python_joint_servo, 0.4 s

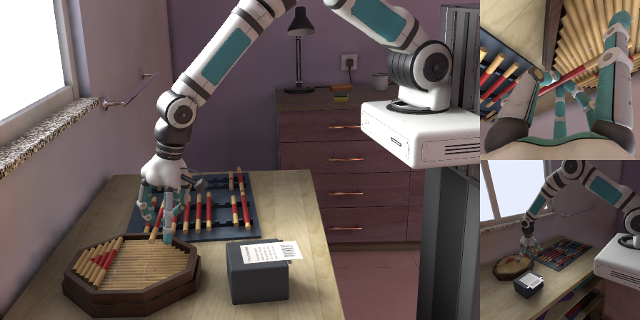R joints -11 45 90 -9 32 26, 699 108 95, 24 -4 -97, 96 -13 24, 11, tips 0 -13 146, 100 -32 140, 8 11 146, -7 11 146, -101 -33 139. Torso joints 713. Base. Camera 649 1249 588, -11 -94 -31, -99 13 -4
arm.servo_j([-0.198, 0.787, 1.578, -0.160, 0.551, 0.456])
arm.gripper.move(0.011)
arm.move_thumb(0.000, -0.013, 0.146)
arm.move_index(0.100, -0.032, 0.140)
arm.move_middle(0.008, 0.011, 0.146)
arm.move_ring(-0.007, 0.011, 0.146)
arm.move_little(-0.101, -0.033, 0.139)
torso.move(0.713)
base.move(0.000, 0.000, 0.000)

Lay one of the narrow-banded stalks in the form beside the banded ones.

arm.servo_j([-0.298, 0.953, 1.300, -0.257, 0.586, 0.633])
arm.gripper.move(0.000)
arm.move_thumb(0.000, -0.009, 0.143)
arm.move_index(0.103, -0.033, 0.137)
arm.move_middle(0.007, 0.008, 0.144)
arm.move_ring(-0.006, 0.008, 0.144)
arm.move_little(-0.103, -0.034, 0.138)
